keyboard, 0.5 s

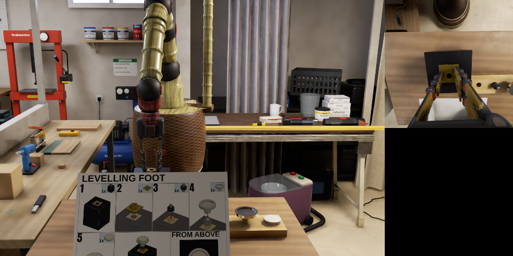R -143 484 1339, 0 100 0, 100 0 6, 32. Camera 666, 0 25 97, 100 0 0

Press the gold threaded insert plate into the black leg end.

> r17 s5 x13
